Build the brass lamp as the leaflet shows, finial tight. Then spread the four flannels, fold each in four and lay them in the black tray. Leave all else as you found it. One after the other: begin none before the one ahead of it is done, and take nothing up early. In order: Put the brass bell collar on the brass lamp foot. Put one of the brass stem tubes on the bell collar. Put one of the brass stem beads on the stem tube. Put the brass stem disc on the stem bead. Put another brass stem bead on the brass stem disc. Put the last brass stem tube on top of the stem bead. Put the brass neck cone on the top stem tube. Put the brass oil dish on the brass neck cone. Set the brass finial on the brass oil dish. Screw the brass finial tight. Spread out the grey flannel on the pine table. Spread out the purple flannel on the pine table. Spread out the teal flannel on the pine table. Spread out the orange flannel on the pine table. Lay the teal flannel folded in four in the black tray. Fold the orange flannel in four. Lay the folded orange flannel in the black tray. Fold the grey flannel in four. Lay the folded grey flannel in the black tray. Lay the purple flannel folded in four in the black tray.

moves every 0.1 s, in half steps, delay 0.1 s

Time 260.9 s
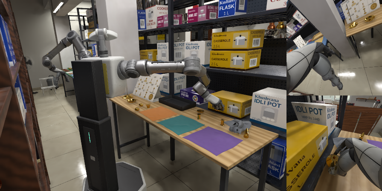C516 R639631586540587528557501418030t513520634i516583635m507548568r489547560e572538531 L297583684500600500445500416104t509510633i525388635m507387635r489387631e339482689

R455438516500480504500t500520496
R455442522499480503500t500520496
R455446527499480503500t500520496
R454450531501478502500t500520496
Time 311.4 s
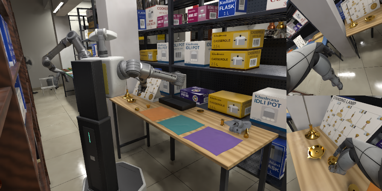C516 R482618679459591507540511591021t515526634i516578635m507549567r489547560e563573600 L296583684500600500445500416104t509510633i525388635m507387635r489387631e339482689

R485456545t498517496
R485454543t498516496
R485454543t498516496e477484546
R485454543502502499500t498516496
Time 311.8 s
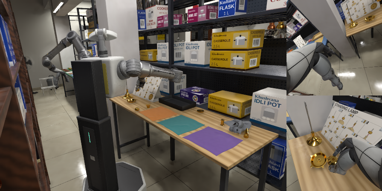C516 R478609689459591507540511591021t515526634i518578635m507549567r489547560e559568610 L296583684500600500445500416104t509510633i525388635m507387635r489387631e339482689

R485454543t498516496
R485456543t498516496
R483456543t498516496
R483454543501502502500t498516496
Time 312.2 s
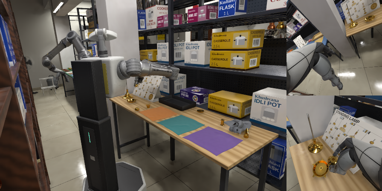C516 R474600700459591508541511591021t515526634i518578635m507549567r489547560e554563619 L296583684500600500445500416104t509510633i525388635m507387635r489387631e339482689

R485454543t498516496
R485454543t499516496
R485454543t499516496
R485454543502502499500t499516496
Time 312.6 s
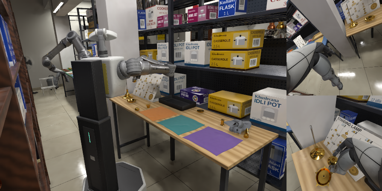C516 R471590710458591508541511590021t515526634i518578635m507549567r489547560e548557628 L296583684500600500445500416104t509510633i525388635m507387635r489387631e339481689

R485454543t499516496
R484456541t499516496
R484454541t499516496
R485454543t499516496
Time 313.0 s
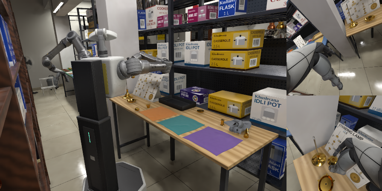C516 R467581720459591508542511590021t515526634i518578635m507549567r489547560e541550635 L296583684500600500445500416104t509510633i525388635m507387635r489387631e339481689

R485456543t499516496
R480462542t499516496
R476470542t499516496e451488534
R468480543t499516496
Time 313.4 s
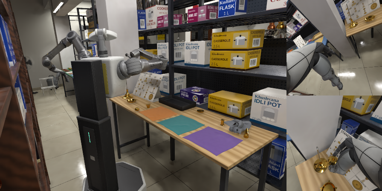C516 R462573730459591508542511590021t515526634i518578635m507549567r489547560e533545642 L296583684500600500445500416104t509510633i525388635m507387635r489387631e339481689

R461490543502500499500t499516496
R459496544502498499500t499516496
R459498542t500516496
R459502542503498501500t500516496
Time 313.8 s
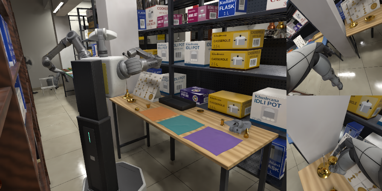C516 R453573741459591507541511591021t515526634i518578635m507549567r489547560e521542649 L296583684500600500445500416104t509510633i525388635m507387635r489387631e339481689

R462506539t500516496
R469510531t500516496
R480508521502500499500t500517496
R492504507t500516496
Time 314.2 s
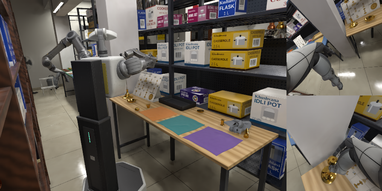C516 R447575749459591507540511591021t515526634i518578635m507549567r489547560e511542653 L296583684500600500445500416104t509510633i525388635m507387635r489387631e339481689

Rt500516496
R502496495t500516496
Rt500517496
Rt500517496
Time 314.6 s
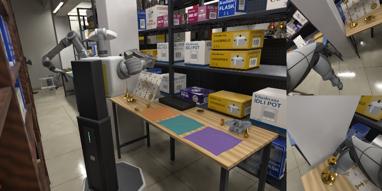C516 R446575749459591508540511591021t515526634i518578635m507549567r489547560e510542653 L296583684500600500445500416104t509510633i525388635m507387635r489387631e339481689

Rt500516496
R501498497t500516496
R501502497498498501500t500516496
Rt500517496
R502498495t500517496
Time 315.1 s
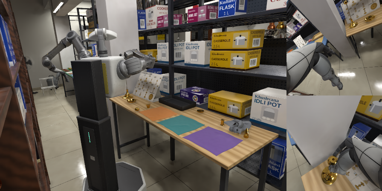C516 R446576749458591506539512591021t515526634i518578635m507549567r489547560e510542653 L296583684500600500445500416104t509510633i525388635m507387635r489387631e339481689

Rt500517496
Rt500516496
Rt501516496i501484497
R501498497t501516496
R501500497t501516496
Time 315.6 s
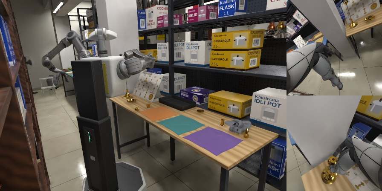C516 R446576749458591506539512591021t515526634i517578636m507549567r489547560e510543653 L296583684500600500445500416104t509510633i525388635m507387635r489387631e339481689

R500502496t501516496i501484496
R500504496t501516496
R502504495500502500500t501516496
R502504495t501517496
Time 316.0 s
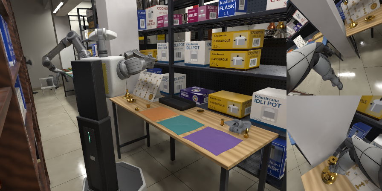C516 R446578749458591506539512591021t515526634i517578635m507549567r489547560e510543653 L296583684500600500445500416104t509510633i525388635m507387635r489387631e339481689

Rt501517496
Rt501517496
Rt501517496
Rt501517496
Rt501517496
R501504497t501517496
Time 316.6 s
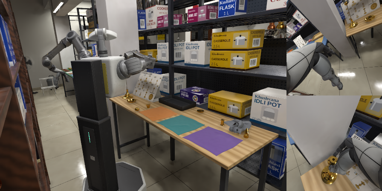C516 R447579749459591506540512591021t515526634i517578635m507549567r489547560e510544653 L296583684500600500445500416104t509510633i525388635m507387635r489387631e339481689

R501516497t501517496
R500532496t501517496
R500548496t501517496
R500558496t501517496e493542498
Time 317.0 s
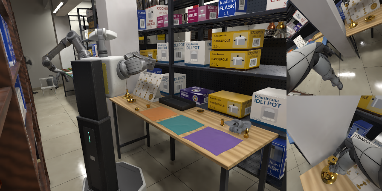C516 R446586749459591506540512591021t515526634i517578635m507549567r489547560e511548652 L296583684500600500445500416104t509510633i525388635m507387635r489387631e339481689

R500560496t501517496
R500552496t501517496
R501538497t501517496
R500522496t501517496
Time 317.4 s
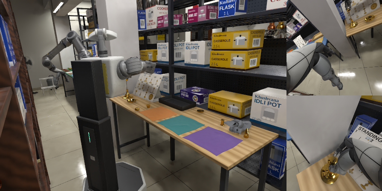C516 R446598749458591506540512591021t515526634i517578635m507549567r489547560e510555652 L296583684500600500445500416104t509510633i525388635m507387635r489387631e339481689

Rt501517496
R503498497t501517496
Rt501517496
Rt501517496
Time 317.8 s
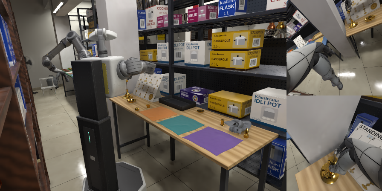C516 R447600749459591506540512591021t515526634i517578635m507549567r489547560e510556652 L296583684500600500445500416104t509510633i525388635m507387635r489387631e339481689

R500502496t501517496
R500512496t501517496
R500524496t501517496
R501534497t500517496
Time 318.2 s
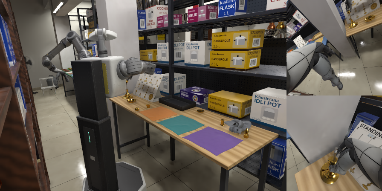C516 R447603749459591506540512591021t515526634i517578635m507549567r489547560e510558651 L296583684500600500445500416104t509510633i525388635m507387635r489387631e339481689

R500542496t500517496
R500546496t500517496
R500544496t500517496
R500544496t500517496
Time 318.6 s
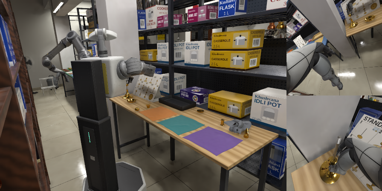C516 R446613749458591506540512591021t515526634i517578635m507549567r489547560e509563650 L296583684500600500445500416104t509510633i525388635m507387635r489387631e339481689

R500540496t500517496
R500528496t500517496
R500516496t500517496
R501504497t500517496
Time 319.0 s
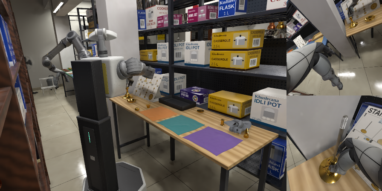C516 R446621749459591506540512591021t515526634i517578635m507549567r489547560e508567650 L296583684500600500445500416104t509510633i525388635m507387635r489387631e339481689

Rt500517496
Rt500517496
Rt500517496
R500496496t500517496
Rt500513497i501488498
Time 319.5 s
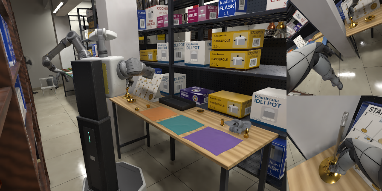C516 R446621749459591506540512591021t515526634i517578635m507549567r489547560e508567650 L296583684500600500445500416104t509510633i525388635m507387635r489387631e339481689

Rt500504499i500496499
Rt500499500i500501500
hold
Rt500499500
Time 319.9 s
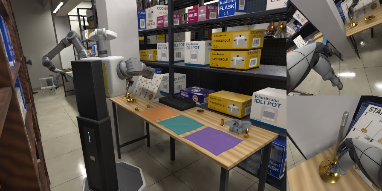C516 R446621749459591507540512591024t514525634i516580636m507549567r489547560e508567650 L296583684500600500445500416104t509510633i525388635m507387635r489387631e339481689

Rt500499500i500501500
Rt499497500i500503500
Rt499492500i500507500m500499504r500499503
Rt498490500i500509500m500498507r500499506
Rt498489500i500510500m500498508r500499506
Ri500505500m500499507r500499506
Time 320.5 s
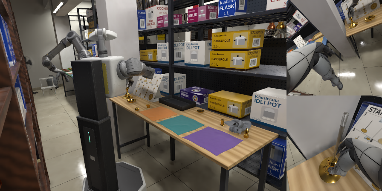C516 R447621749459591506540512591035t513516634i516588636m507547573r489546565e508567650 L296583684500600500445500416104t509510633i525388635m507387635r489387631e339481689

Rm500500505r500498505
Rm500501504
Rt500499500r500499502
hold
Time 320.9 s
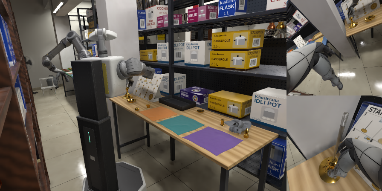C516 R447621749459591506540512591043t512510634i516592636m507547579r489544570e508567650 L296583684500600500445500416104t509510633i525388635m507387635r489387631e339481689

Rr500500501
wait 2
R516488492t499495500i500505500e509506496
R533476485t499494500i500506500
R551464476
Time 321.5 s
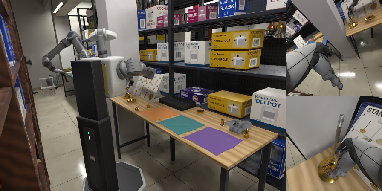C516 R450619748459591507540512591049t511506634i516596636m507547580r489544571e512567649 L296583684500600500445500416104t509510633i525388635m507387635r489387631e339482689

R562458467
R561460452504504499500
R556466439506506498500
R550470431506508498500e573498456
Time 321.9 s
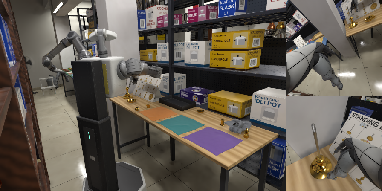C516 R463611738460591511543508590052t511504634i516598636m507547580r489544571e528564642 L296583684500600500445500416104t509510633i525388635m507387635r489387631e339482689

R550472426506508498500e568502454
R550472426507508497500
R551474428507508497500
R554476429506508498500
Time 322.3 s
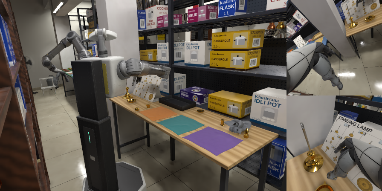C516 R474605723463591519549502587052t511504634i516598636m507547580r489544571e544563630 L296583684500600500445500416104t509510633i525388635m507387635r489387631e339482689

R554482431502510499500
R560488435500510500500
R566492439500510500500
R568494439500512500500e545500439
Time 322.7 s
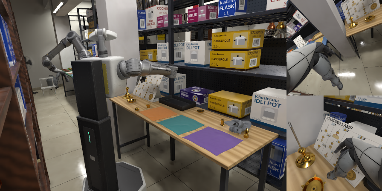C516 R487602710465590524555499583052t511504634i516598636m507547580r489544571e556561617 L296583684500600500445500416104t509510633i525388635m507387635r489387631e339482689

R568496439498512501500
R569496440497512499500
R569494440499512498500
R569494440500512500500
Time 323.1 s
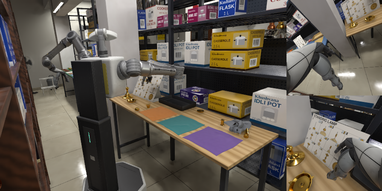C516 R502601697468591527563499578052t511504634i516598636m507547580r489544571e565560602 L296583684500600500445500416104t509510633i525388635m507387635r489387631e339482689

R567496441498512501500
R569496440498512501500
R570498442500512500500
R568502443500512500500
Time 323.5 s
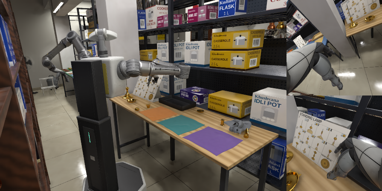C516 R517600685470590530570500571052t511504634i516598636m507547580r489544571e572557585 L296583684500600500445500416104t509510633i525388635m507387635r489387631e339482689

R568506443498514501500
R570508444498514501500
R571506446500514500500
R573506445499514498500
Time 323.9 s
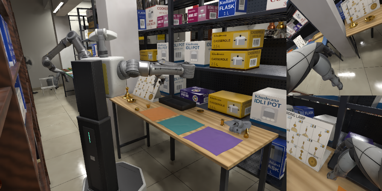C516 R533602673473590533577500564052t511504634i516598636m507547580r489544571e576553568 L296583684500600500445500416104t509510633i525388635m507387635r489387631e339482689

R570508444499514498500
R570510444500514500500
R570508444500514500500
R569508445500514500500
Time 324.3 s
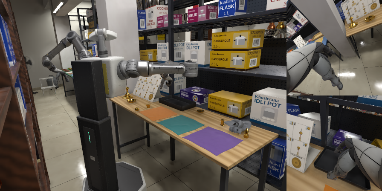C516 R549604662477591535583500555052t511504634i516598636m507547580r489544571e576548551 L296583684500600500445500416104t509510633i525388635m507387635r489387631e339482689

R569508445500514500500
R571508446500514500500
R571508446500514500500
R570510444500514500500
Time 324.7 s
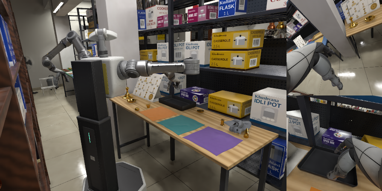C516 R564606650480591538589500546052t511504634i516598636m507547580r489544571e574541537 L296583684500600500445500416104t509510633i525388635m507387635r489387631e339482689

R569512445500512500500
R565518446500512500500
R562526445500514500500
R562532445499514498500
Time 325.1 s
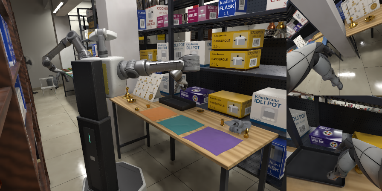C516 R579610639484590539593500537052t511504634i516598636m507547580r489544571e570536527 L296583684500600500445500416104t509510633i525388635m507387635r489387631e339482689

R560536446499512498500
R560536446500512500500
R560536446500512500500
R560536446500512500500
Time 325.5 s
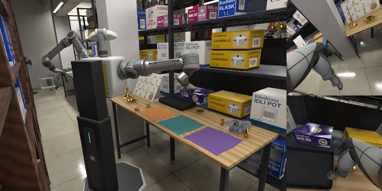C516 R593618627488591540596500529052t511504634i516598636m507547580r489544571e568534522 L297583684500600500445500416104t509510633i525388635m507387635r489387631e339482689

R560536446500514500500
R559536449499514498500
R557538449499512498500
R549546455500508500500
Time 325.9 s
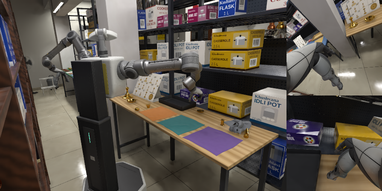C516 R606627616492591541598500520052t511504634i516598636m507547580r489544571e567534519 L297583684500600500445500416104t509510633i525388635m507387635r489387631e339482689

R540554460500506500500
R526552473
R514540486501502497500
R506520493
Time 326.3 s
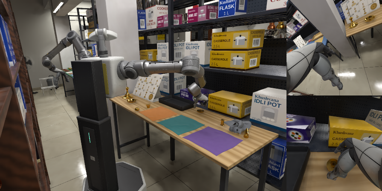C516 R612638610493591542599500517052t511504634i516598636m507547580r489544571e568540520 L297583684500600500445500416104t509510633i525388635m507387635r489387631e339482689

R501504497
R497498499
hold
hold
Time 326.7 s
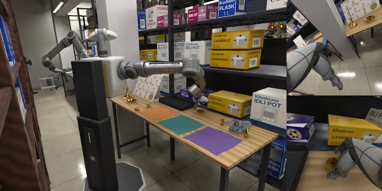C516 R613639610493591542599500517052t511504634i516598636m507547580r489544571e568541520 L297583684500600500445500416104t509510633i525388635m507387635r489387631e339482689

hold
hold
R498498501
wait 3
R499504498t500502500i500497500
R499508498t501503500i500496500
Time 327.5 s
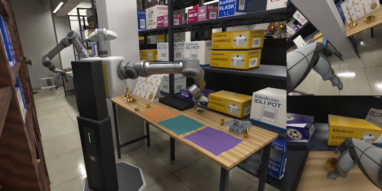C516 R613639610493591542599500517052t511504634i516598636m507547580r489544571e568541520 L297583684500600500445500416104t509510633i525388635m507387635r489387631e339482689

R499514498t501503500
R499518498
R499520498t500508500i500492500m500500498r500500498
R497520499t500501500i500499500m499500500r500499500e505512507
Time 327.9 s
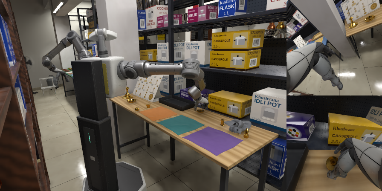C516 R613643610493591542599500517047t511507634i516594636m507547580r489544571e568544520 L297583684500600500445500416104t509510633i525388635m507387635r489387631e339482689

R497516499t500505500i500495500r500500499
R499508498t500497500i500504500m500500501r500500501
R499504498
hold
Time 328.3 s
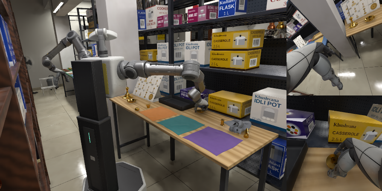C516 R613646610493591542599500517043t512510634i516591636m506547580r489543571e568546521 L297583684500600500445500416104t509510633i525388635m507387635r489387631e339482689

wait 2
Ri500499500
Rt501503500i500496500
hold
Ri500496500
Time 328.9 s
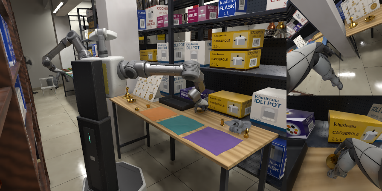C516 R613646610493591542599500517042t512510634i516590636m507547580r489543571e568546521 L297583684500600500445500416104t509510633i525388635m507387635r489387631e339482689

Rt501502500i500496500
Rt501502500i500496500
Ri500495500
Rt501502500i500500499
Rt501503500i500501500
hold
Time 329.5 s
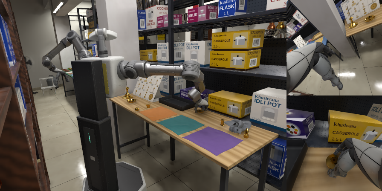C516 R613646610493591542599500517038t512513634i516586635m507547580r489543571e568546521 L297583684500600500445500416104t509510633i525388635m507387635r489387631e339482689

hold
Rt500502500
hold
Rt501503500
Rt500501500i500497500
Rt500507499i501491499m500500498r500500498
Rt500513498i501485498m500500496r500500497
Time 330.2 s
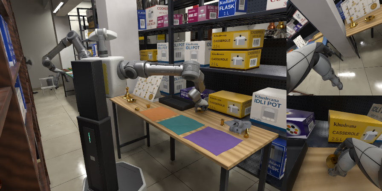C516 R613646610493591542599500517035t513516634i516586636m507547580r489543571e568546521 L297583684500600500445500416104t509510633i525388635m507387635r489387631e339482689

Rt500515498i501484498r500500497
Rt501517497i501482497m500500497r500500497
Rt501517497m500500497r500500497
Rt501518497m500500497r500500497
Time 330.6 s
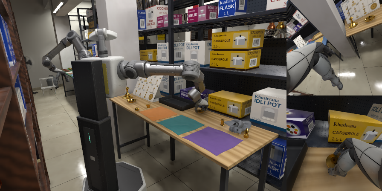C516 R613646610493591542599500517032t513517634i516584635m507547575r489543567e568546521 L297583684500600500445500416104t509510633i525388635m507387635r489387631e339482689

Rt501517497m500500497r500500497
Rt501517497m500500497r500501497
Rt501517497m500500497r500501497
Rt501517497m500500497r500501497
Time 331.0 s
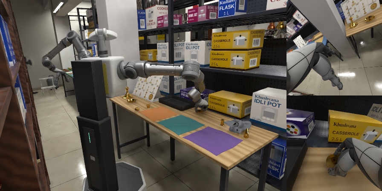C516 R613646610493591542599500517032t513517634i516584635m507548571r489544563e568546521 L297583684500600500445500416104t509510633i525388635m507387635r489387631e339482689

Rt501517497m500501497r500501498
Rt501517497
Rt500517497r500502499
Rt500517497
Rt500517497
Rt500517497
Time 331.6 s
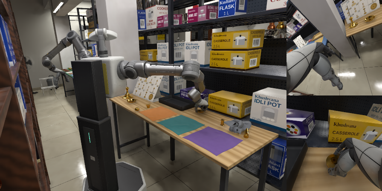C516 R613646610493591542599500517033t513517634i516584635m507548568r489547560e568546521 L297583684500600500445500416104t509510633i525388635m507387635r489387631e339482689

Rt500517497
R499494498t500517497
R497488497t500517497
R497480497t500517497
R497476497t500517497
